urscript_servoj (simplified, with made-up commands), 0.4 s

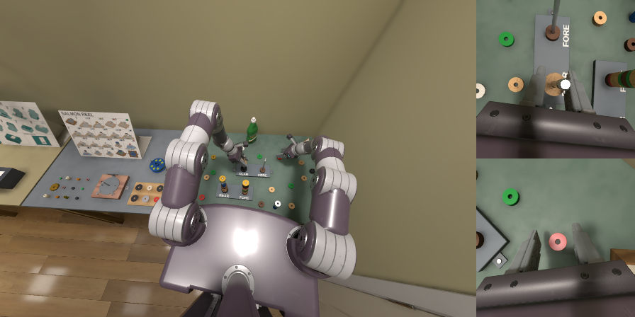R joints 9 82 13 51 63 37 57, 611 -156 56, 29 50 -82, 87 -50 1, 50. L joints -1 63 15 87 71 37 24, 470 57 110, 0 -57 -82, -100 0 -1, 31. Torso joints 873. Base. Camera 11 12 914, 51 10 -86, 18 -98 0
right: servoj([0.1577, 1.4383, 0.2307, 0.8905, 1.1004, 0.6441, 1.0022])
right: rq_move(120)
left: servoj([-0.0096, 1.1005, 0.2624, 1.5213, 1.2368, 0.6508, 0.4178])
left: rq_move(171)
set_torso([0.873])
set_base([0.000, 0.000, 0.0000])

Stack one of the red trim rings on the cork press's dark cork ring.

right: servoj([0.1565, 1.5832, 0.1836, 0.7759, 1.0807, 0.6520, 1.0279])
right: rq_move(118)
left: servoj([-0.0066, 1.2600, 0.2759, 1.3784, 1.2815, 0.6429, 0.3690])
left: rq_move(177)
